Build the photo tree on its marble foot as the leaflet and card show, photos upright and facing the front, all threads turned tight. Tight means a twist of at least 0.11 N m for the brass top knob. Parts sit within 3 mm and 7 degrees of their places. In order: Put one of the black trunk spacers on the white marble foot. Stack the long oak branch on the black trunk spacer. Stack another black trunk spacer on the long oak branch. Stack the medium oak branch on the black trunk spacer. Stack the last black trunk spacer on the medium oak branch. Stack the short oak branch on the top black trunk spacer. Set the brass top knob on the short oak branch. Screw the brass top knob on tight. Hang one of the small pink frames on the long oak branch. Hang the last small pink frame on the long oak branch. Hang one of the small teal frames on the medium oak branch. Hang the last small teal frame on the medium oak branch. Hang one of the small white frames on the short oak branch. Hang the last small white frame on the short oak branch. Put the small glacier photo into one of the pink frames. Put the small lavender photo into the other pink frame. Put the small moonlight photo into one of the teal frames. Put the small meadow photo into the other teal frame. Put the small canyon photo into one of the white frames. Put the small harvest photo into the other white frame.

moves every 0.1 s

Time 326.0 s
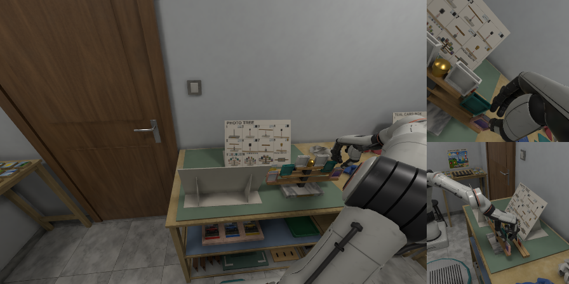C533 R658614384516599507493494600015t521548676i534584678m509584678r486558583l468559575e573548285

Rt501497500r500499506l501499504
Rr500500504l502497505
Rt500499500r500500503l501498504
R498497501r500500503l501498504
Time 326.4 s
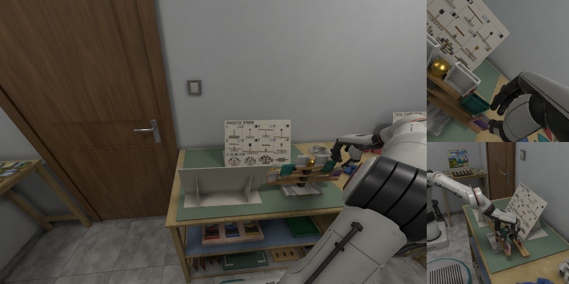C533 R658614384515599506493495600019t521546676i534587678m509587678r486557589l470555582e573549285

R497492511r500500503
R495486523499500501500r500500503l500500502
R492485536499500502500r500500503
R489486545499500503500
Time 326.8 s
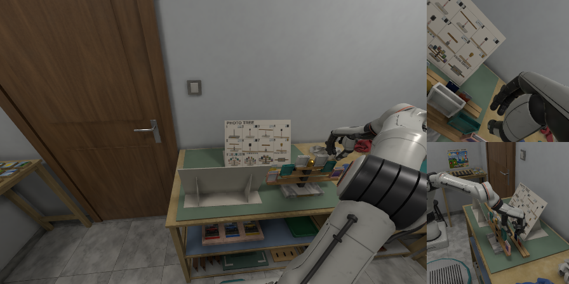C533 R655609396513599505493496600020t521546676i534587678m509587678r486557593l469555584e576552291

R487489544499500504500
R483493537499500504500
R473505522499499503500
R463517509499499503500
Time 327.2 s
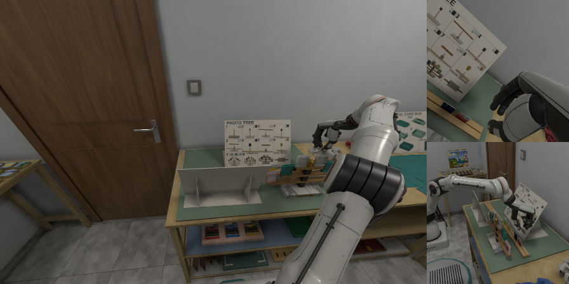C533 R645609409507600502492499600020t521546676i534587678m509587678r486557594l469555584e579559301

R457524503500500504500
R457527500499500504500
R465527499499500503500
R472527499500500503500
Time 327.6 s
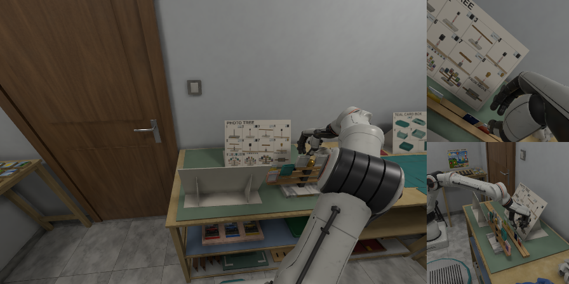C533 R628622410502600500493500600020t521546676i534587678m509587678r486557594l469555584e571553297

R482524499
R490519499
R496510499
hold
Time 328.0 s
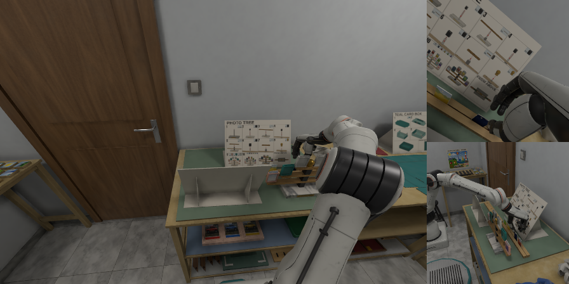C533 R624629410500600500493500600020t521546676i534587678m509587678r486557594l469555584e569551296

hold
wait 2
R499499498
hold
R500498498
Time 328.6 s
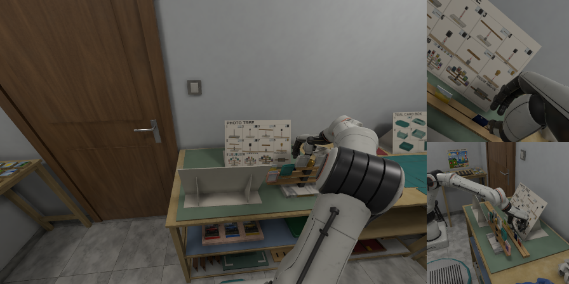C533 R624629410500600501493499600020t521546676i534587678m509587678r486557594l469555584e569551296

hold
hold
hold
R497506499499499500500
R495513499
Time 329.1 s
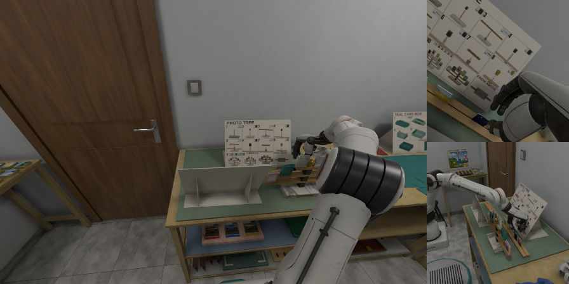C533 R625629410500600500492500600020t521546676i534587678m509587678r486557594l469555584e569552297

R494516500
R494514499t500502500i500498500m500497500
R495512498t500504500i500495500m500495500
R496508499m500495500
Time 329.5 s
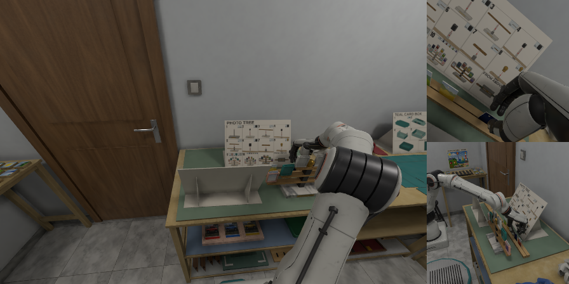C533 R622637409500600499492501600016t521548676i534585678m509584678r486557594l469555584e568552297

R497503499t500504500i500495500m500495500
Rt500503500i500495500m500495500
Rt500503500i500495500m500495500
Rt500503500i500495500m500495500
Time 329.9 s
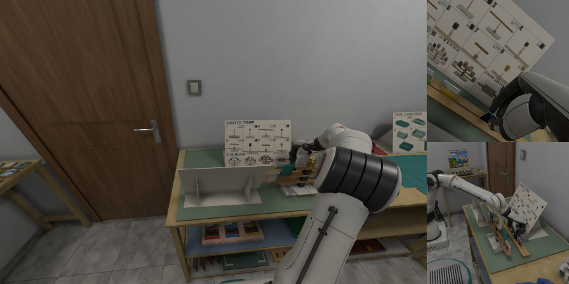C533 R622638409500600500492500600005t522552676i534579678m509578678r486557594l469555584e568551297

Rt500504500i500495500m500495500
Rt500504500i500496500m500497500
Rt500499500i500499500m500499500
Rt500506498i499497499m499497498r500500499l501501499
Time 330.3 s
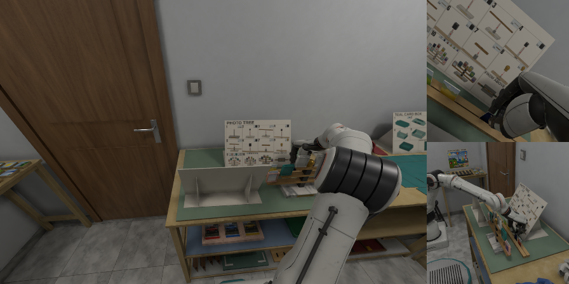C533 R622638409500600500492500600000t522554677i534575679m509574678r486557594l469555584e568552297

Rt501513495i498494497m499494496r500500496l501501496
Rt502519493i498492496m499492495
R499497499t502517494r500500496l501501496
R499488499i498492497m500492496r500500496l501501496
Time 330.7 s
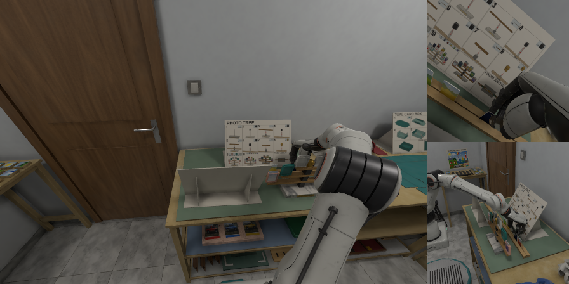C533 R622637409500600500492500600000t522556676i534574677m509574677r486557589l470556580e568551297

R497477499r500500496
R489468497500500499500r500501496l500501497
R479465496501499498500r500501496l500501497
R468464495501499497500
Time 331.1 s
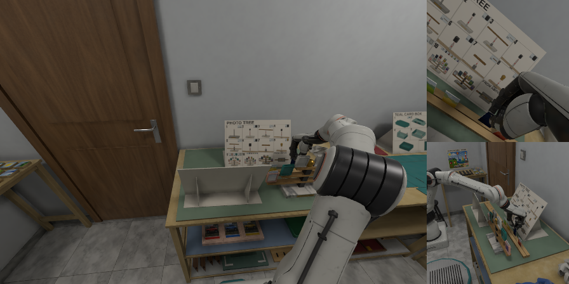C533 R617625409502600501491500600000t522556676i534574678m510573677r486558584l470558576e564548293

R461465493501499496500r499501496l500501497
R459467491501499496500
R460466487502499496500
R466466480502499496500r500502498l500501499
